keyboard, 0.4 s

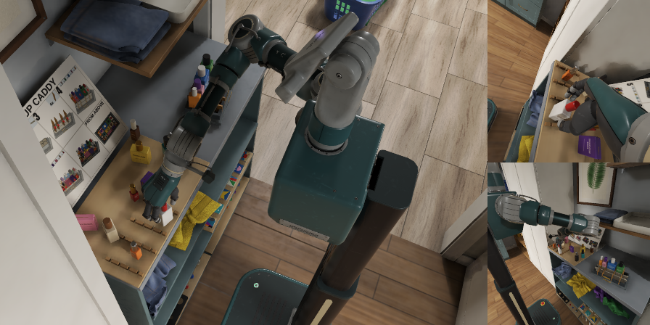R -141 1245 636, 0 100 1, -66 0 -76, 49, tips 15 14 124, 24 79 126, 6 79 125, -10 40 66, -21 39 59. Base. Camera 1321, 5 84 54, 100 -6 0

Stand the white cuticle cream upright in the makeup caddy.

> x16 thumb 0 4 0 index 0 -7 0 middle 0 -6 0
